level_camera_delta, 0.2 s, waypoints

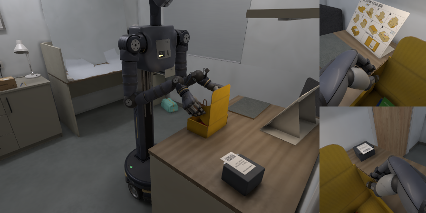R 222 469 912, 71 67 -21, -24 -4 -97, 0, tips 16 40 124, 21 53 126, 3 50 124, -12 46 120, -28 49 110. L 376 470 1059, 18 67 -72, -98 4 -21, 0, tips 17 -40 124, 19 -54 125, 5 -51 125, -11 -44 120, -27 -85 110. Base. Camera 1442, 0 43 90, 100 1 0

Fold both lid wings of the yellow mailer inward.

R508504507501499500500t504538478i498472486m502492495r500499500l500500500 L493503493500500502501t503463477i500522489m501512493r500502499l500500500 B500500500
